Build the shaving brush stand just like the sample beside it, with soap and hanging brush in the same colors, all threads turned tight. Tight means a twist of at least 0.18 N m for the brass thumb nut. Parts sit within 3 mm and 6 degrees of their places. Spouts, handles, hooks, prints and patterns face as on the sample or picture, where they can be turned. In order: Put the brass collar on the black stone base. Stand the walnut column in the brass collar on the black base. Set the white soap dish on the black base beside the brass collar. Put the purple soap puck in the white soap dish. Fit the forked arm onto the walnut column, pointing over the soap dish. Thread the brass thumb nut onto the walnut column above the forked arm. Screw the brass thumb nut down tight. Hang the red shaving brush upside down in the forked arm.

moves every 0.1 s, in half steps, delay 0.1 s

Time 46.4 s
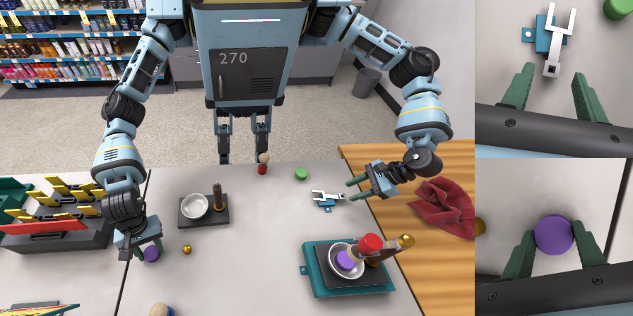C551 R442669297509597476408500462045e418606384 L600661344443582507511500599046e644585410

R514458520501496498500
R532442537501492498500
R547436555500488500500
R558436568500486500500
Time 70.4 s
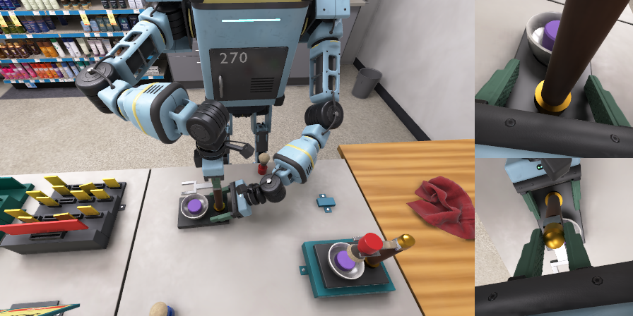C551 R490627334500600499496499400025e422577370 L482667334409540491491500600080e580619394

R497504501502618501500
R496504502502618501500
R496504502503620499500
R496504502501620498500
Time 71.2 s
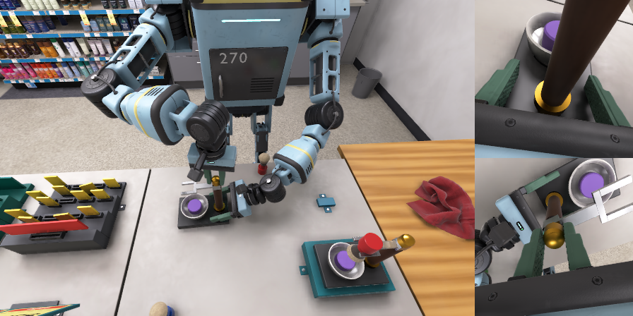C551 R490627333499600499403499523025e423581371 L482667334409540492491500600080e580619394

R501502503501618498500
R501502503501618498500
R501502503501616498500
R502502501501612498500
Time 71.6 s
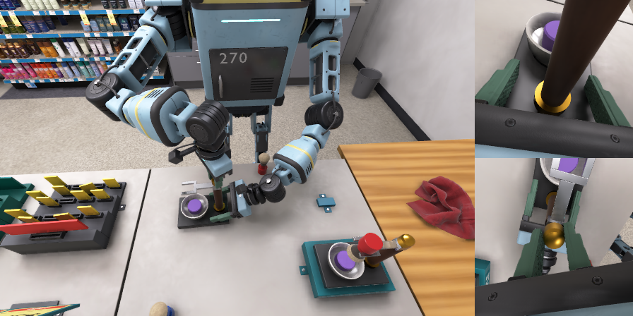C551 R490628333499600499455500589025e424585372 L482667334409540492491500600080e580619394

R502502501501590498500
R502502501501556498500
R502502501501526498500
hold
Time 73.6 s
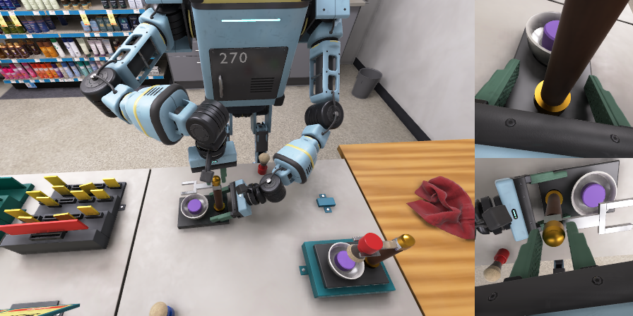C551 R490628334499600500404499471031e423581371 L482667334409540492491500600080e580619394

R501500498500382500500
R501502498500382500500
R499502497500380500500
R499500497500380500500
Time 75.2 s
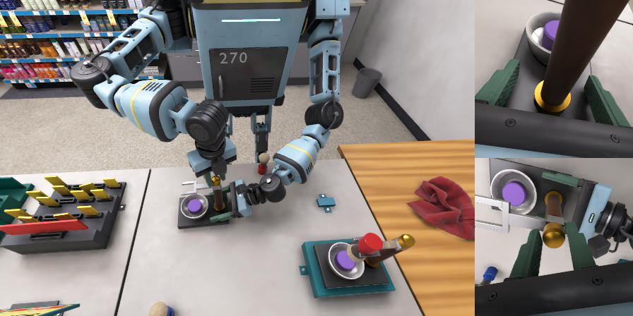C551 R490627334500600500582501557031e422573370 L482667334409540492491500600080e580619394

R499502497500478500500
R500502500500492500493
hold
R500502500500504500500
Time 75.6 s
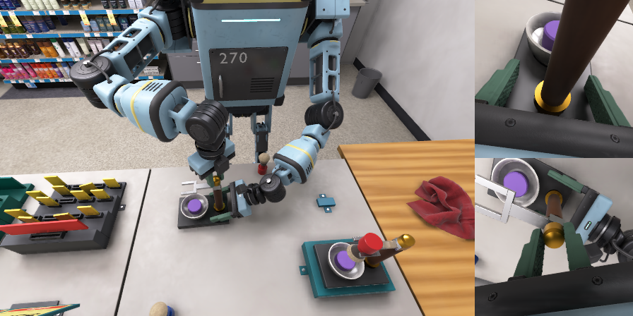C551 R490627334499600499572501569025e422573370 L482667334409540492491500600080e580619394

R500504500500524500500
R500504500500548500500
R500504500500578500500e500500500
R501504498500604500500
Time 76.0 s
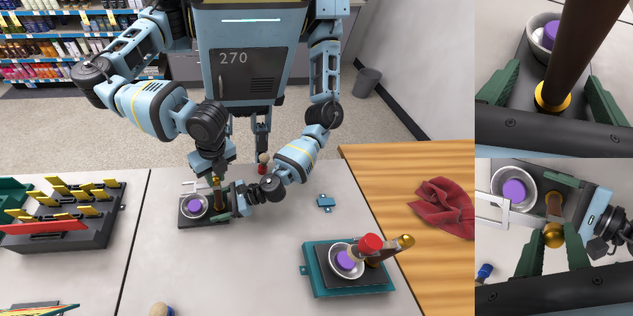C551 R490627334499600499587501549025e422573370 L482667334409540492491500600080e580619394

R501504498501618498500
R498504499501620498500
R498504499501620498500
R498504499501620498500
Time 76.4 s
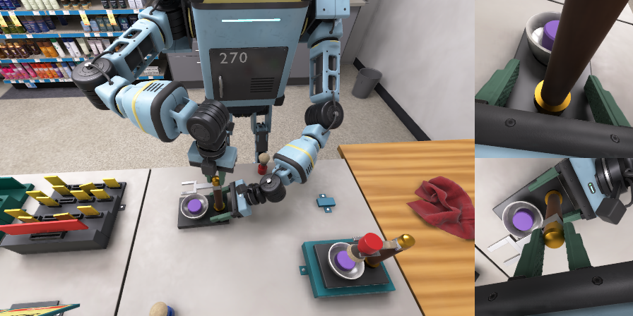C551 R490627334499600499594501467025e422574370 L482667334409540492491500600080e580619394

R498504499501620498500
R498504499501620498500
R498504499501620498500
R497504501501618498500
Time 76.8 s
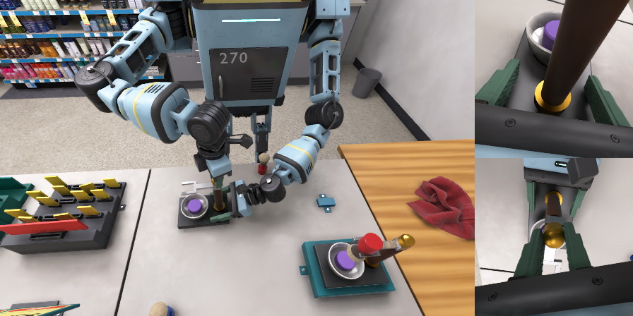C551 R490628334499600499534500406025e422576370 L482667334409540492491500600080e580619394

R497504501501618498500
R497504501501620498500
R497504501500620500500
R497504501502620501500e499506502
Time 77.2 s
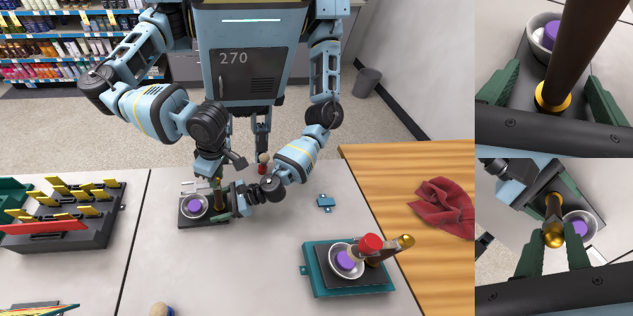C551 R490628333500600499450499414025e422579371 L482667334409540492491500600080e580619394

R496504502503620499500
R498504503503620499500
R498504503503620499500
R498504503503618499500
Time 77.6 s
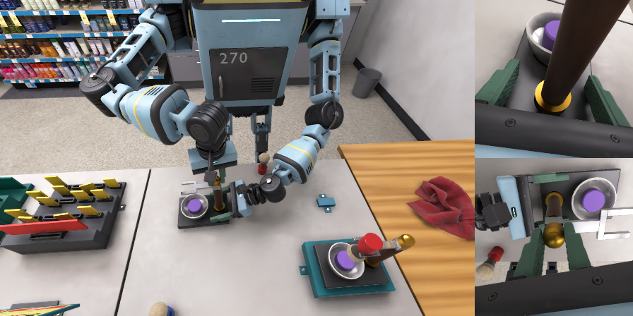C551 R490628333499600499404499473025e423580371 L482667334409540492491500600080e580619394

R499504502503618499500
R501504503504620498500
R501504503502620497500
R501504503501618498500
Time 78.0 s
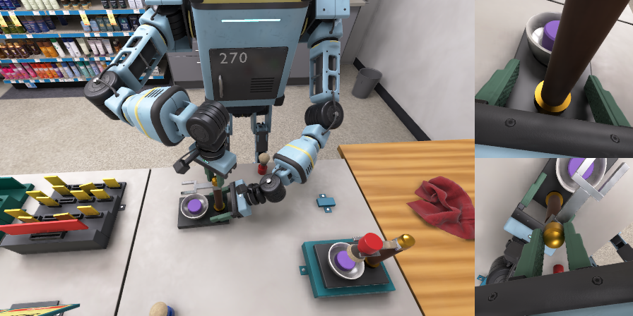C551 R490628333499600499418499557025e424583371 L482667334409540492491500600080e580619394

R501502503501614498500
R502502501501604498500
R502502501501574498500
R502502501501540498500
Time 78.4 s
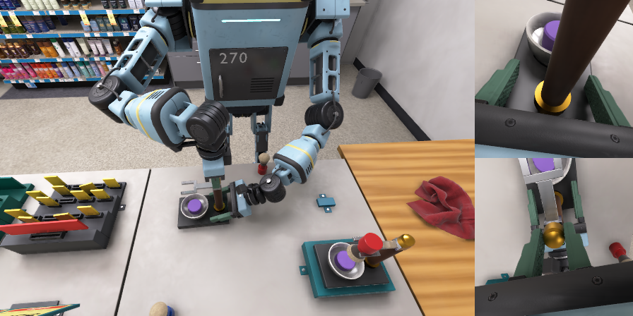C551 R490628334499600499486501599025e424587372 L482667334409540492491500600080e580619394

R502502501501516498500
hold
hold
R502502501501500498510
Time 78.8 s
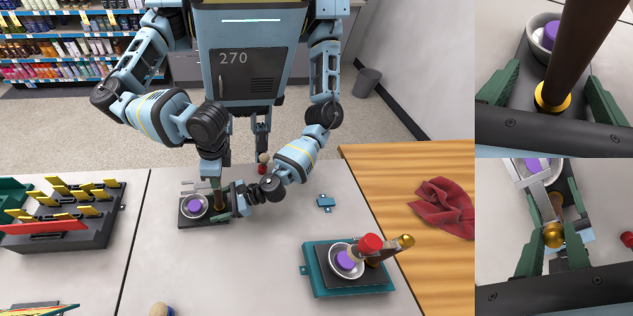C551 R490628334499600499505501600025e425588372 L482667334409540492491500600080e580619394

R502502501501500498507
hold
R499502497
R499502497500496500500
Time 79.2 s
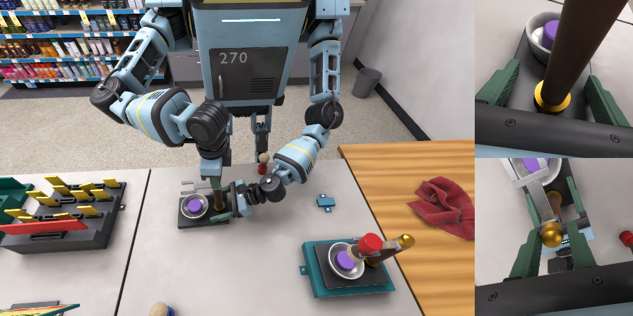C551 R490628334499600500505500600032e425588372 L482667334409540492491500600080e580619394

R499502497500478500500
R499500497500454500500
R499500497500422500500
R499500497500396500500
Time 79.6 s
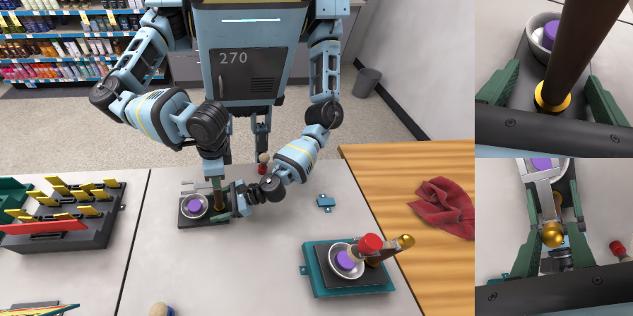C551 R490628334499600500480500598032e424587372 L482667334409540492491500600080e580619394

R499502497500386500500
R499502497500382500500
R499502497500382500500
R498502499499382502500
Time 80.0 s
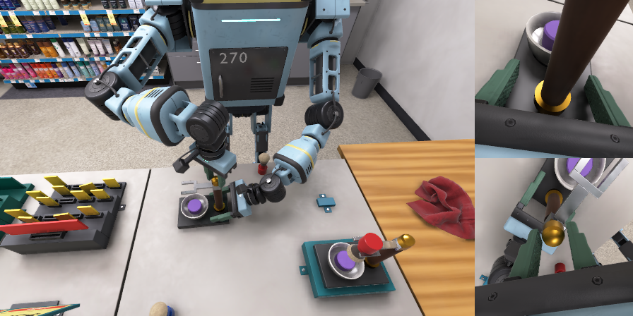C551 R490628334499600500419500559032e423584372 L482667334409540492491500600080e580619394

R498502499500382500500
R499500497500382500500
R499502497500382500500
R501502498500380500500
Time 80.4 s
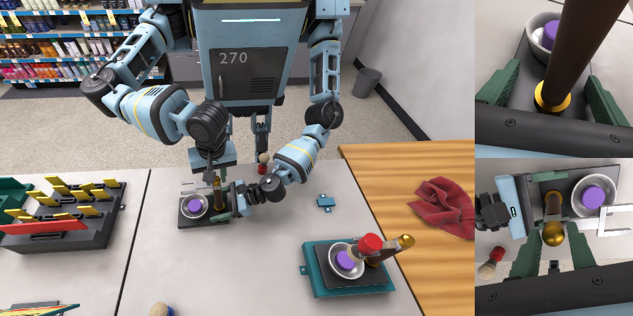C551 R490628334499600500406499465032e423581371 L482667334409540492491500600080e580619394

R501500498500380500500
R499502497500382500500
R499502497500382500500
R499502497500382500500
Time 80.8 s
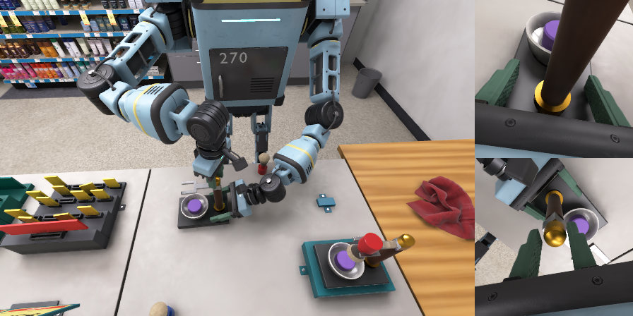C551 R490628334499600499457499410032e422579371 L482667334409540492491500600080e580619394

R499500497500382500500
R498502499500382500500
R498502499500382500500
R499502497500382500500
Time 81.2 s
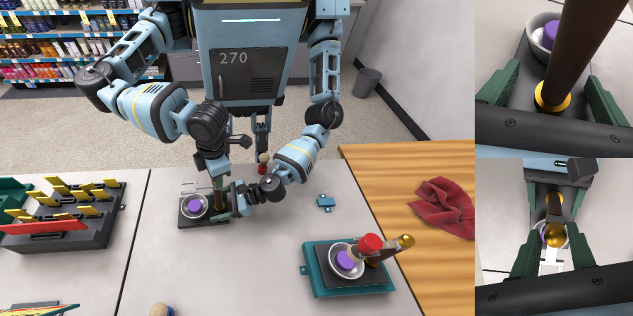C551 R490628334499600499552500415032e422576370 L482667334409540492491500600080e580619394

R499500497500382500500
R499502497500386500500
R499502497500408500500
R499502497500434500489
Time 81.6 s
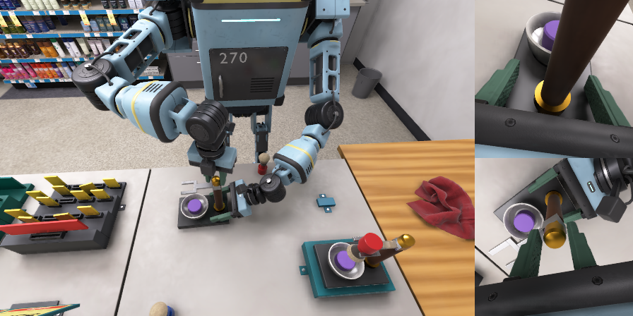C551 R490628334500600499598500482032e422575370 L482667334409540492491500600080e580619394

R499500497500464500500
hold
hold
R499502497500504500500
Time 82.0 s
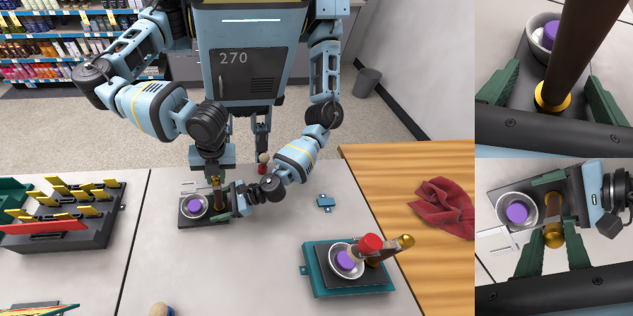C551 R490628334500600499600500505025e422574370 L482667334409540492491500600080e580619394

R499502497500522500493
R499504497502548501504
R499504497502580501500
R498504499500604500500e500502500
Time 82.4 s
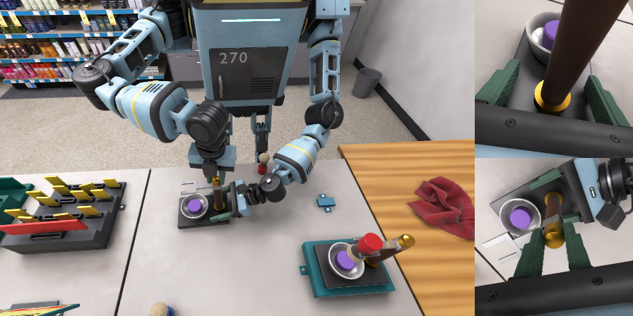C551 R490628334500600499598500480025e422575370 L482667334409540492491500600080e580619394

R498504499500614500500
R498504499503618499500
R498504499503620499500
R497504498500618500500
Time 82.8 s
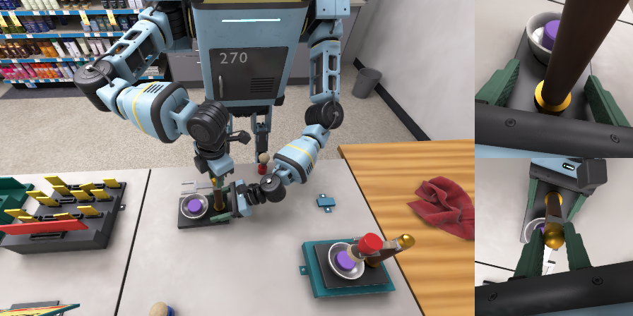C551 R490628334500600499549500413025e422576370 L482667334409540492491500600080e580619394

R496504500500618500500
R497504501503618499500
R497504501503618499500
R497504501502618501500
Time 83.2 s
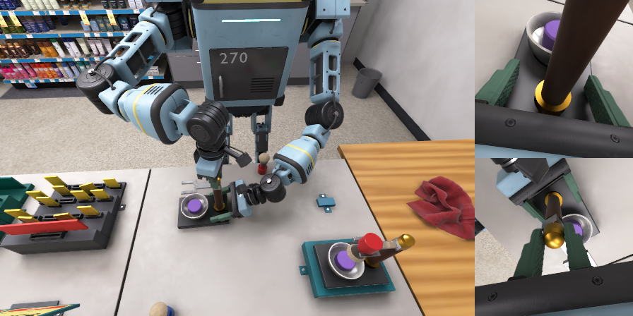C551 R490628333500600499475499403025e422578370 L483667334409540492491500600080e580619394

R496504502502618501500
R496504502503620499500
R498504503503618499500
R498504503503618499500
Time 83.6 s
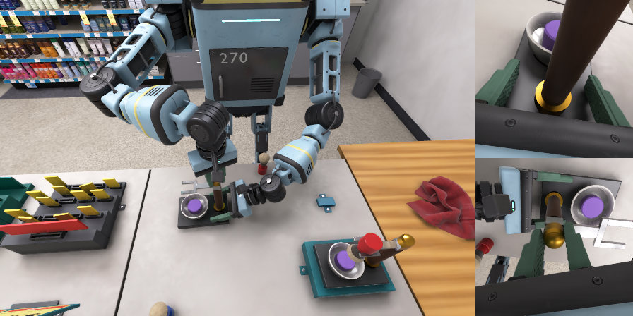C551 R490628333499600499409499458025e423581371 L482667334409540492491500600080e580619394

R498504503503618499500
R499502502503618499500
R500502500501614498500
R498502499501604498500e501508503
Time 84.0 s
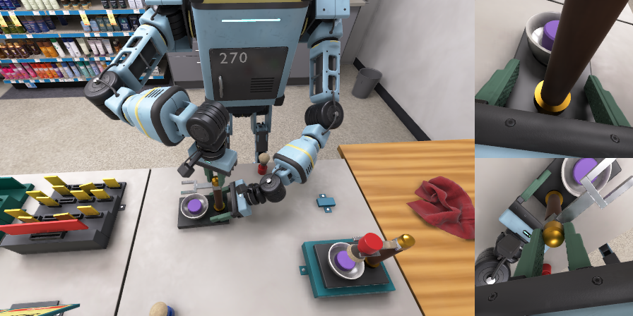C551 R490628334499600499414500551025e423584371 L482667334409540492491500600080e580619394

R498502499500572500500
R497502498500540500500
hold
hold
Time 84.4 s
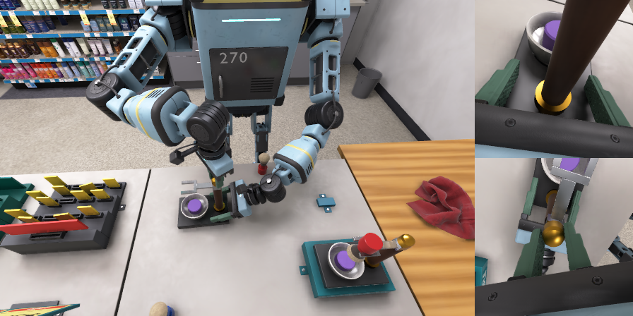C551 R490628334499600499444501583025e424585372 L482667334409540492491500600080e580619394

hold
R498502499502508501500
R498502499502516501500
R498502499500522500500
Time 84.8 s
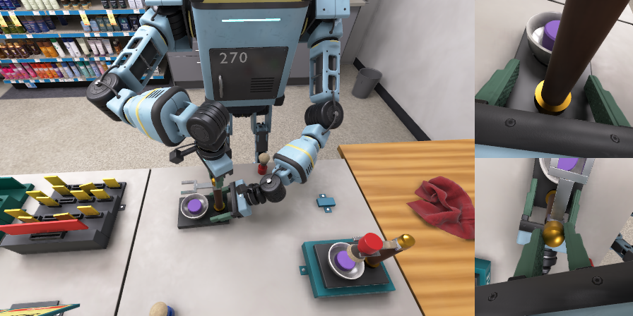C551 R490628334499600499448500585025e424585372 L482667334409540492491500600080e580619394

R498502499500524500500
R498502499501518498500
R498502499501510498500
hold
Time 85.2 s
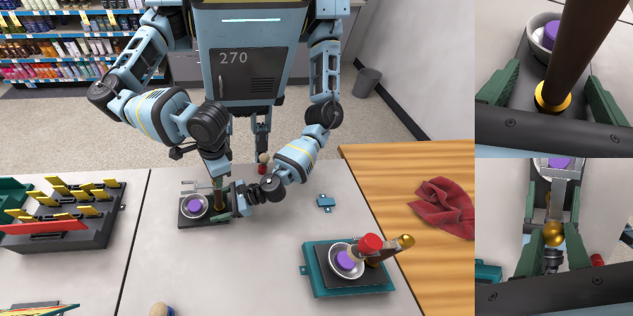C551 R490628334500600499459500591025e424586372 L482667334409540492491500600080e580619394

hold
R497502498500502500513
hold
R498502499500502500500
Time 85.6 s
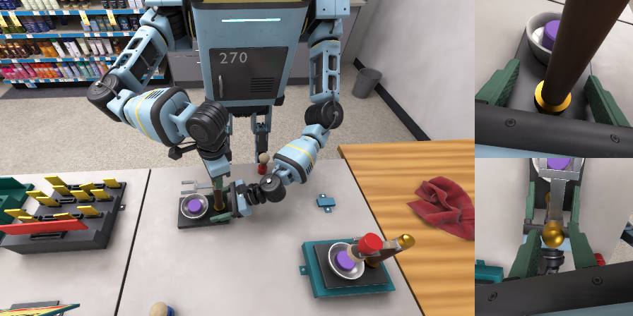C551 R490628334500600499460501592037e424586372 L482667334409540492491500600080e580619394

hold
R501498498 L508522502
R499492497 L510514503
R499480497 L515496502
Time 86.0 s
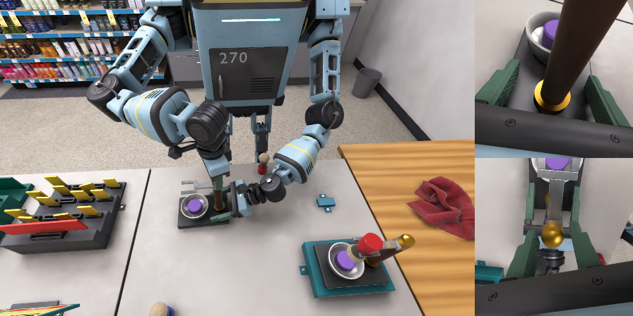C551 R490628334500600499461501592038e424586372 L483667334409540492491500600080e580619394

R499468497e500476493 L522472501
R502468504502490501525e500470493 L531450495
R506482510502474501500 L545450486
R511506520500448500500 L558458476
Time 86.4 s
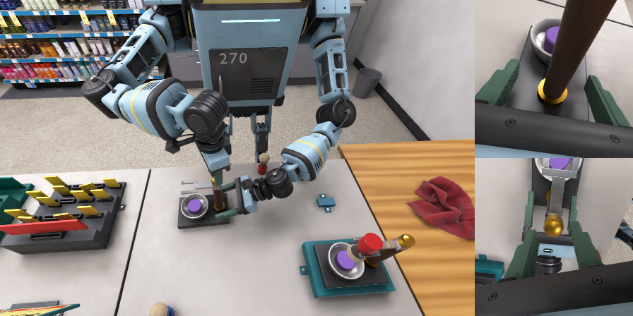C551 R490621334499600500456500590046e423582371 L488660334410543491490500600080e589616392

R516528532500416500500 L572460467
R517540538500392500500 L579458463501500503530
R519542539500384500500 L578460464
R519542539500382500500 L573464466
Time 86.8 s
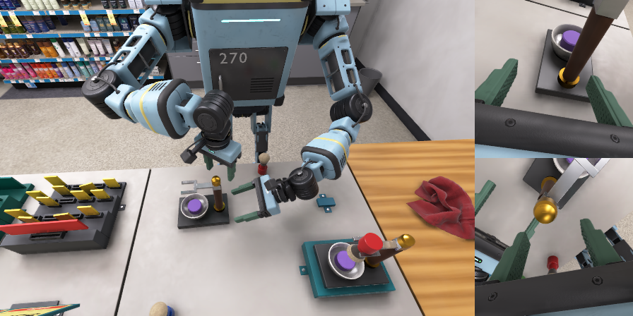C551 R493627341499600499410500544063e423582371 L504650326410542491490500600091e599611391

R519542539500380500500 L566466466
R519542539500380500500 L553474473
R519540539498382499500 L535482483
R520540537492384493500 L521492491
